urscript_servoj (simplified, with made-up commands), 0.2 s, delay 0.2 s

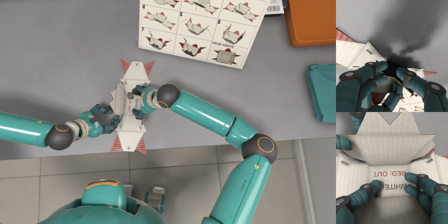R joints 70 47 -66 100 81 -55 61, 465 -10 841, 7 53 -84, 100 1 9, 40, tips 0 -28 145, 12 30 146, -12 29 145. L joints 89 61 -96 135 33 -53 -27, 405 66 874, 46 -39 -80, 76 63 13, 14, tips 0 16 145, 12 -15 146, -12 -14 146. Torso joints 467. Base. Camera 242 -149 1772, 21 2 -98, 8 -100 0
right: servoj([1.2283, 0.8176, -1.1492, 1.7540, 1.4220, -0.9555, 1.0656])
right: rq_move(174)
right: set_thumb([0.000, -0.028, 0.145])
right: set_index([0.012, 0.030, 0.146])
right: set_middle([-0.012, 0.029, 0.145])
left: servoj([1.5589, 1.0717, -1.6826, 2.3595, 0.5735, -0.9248, -0.4759])
left: rq_move(228)
left: set_thumb([0.000, 0.016, 0.145])
left: set_index([0.012, -0.015, 0.146])
left: set_middle([-0.012, -0.014, 0.146])
set_torso([0.467])
set_base([0.000, 0.000, 0.0000])

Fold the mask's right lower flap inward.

right: servoj([1.2198, 0.8096, -1.1584, 1.7397, 1.4214, -0.9552, 1.0588])
right: rq_move(168)
right: set_thumb([0.000, -0.030, 0.146])
right: set_middle([-0.012, 0.030, 0.146])
left: servoj([1.3878, 1.0658, -1.5016, 2.3669, 0.5957, -1.0138, 0.0127])
left: rq_move(227)
left: set_index([0.012, -0.015, 0.147])
set_base([0.000, 0.000, 0.0001])
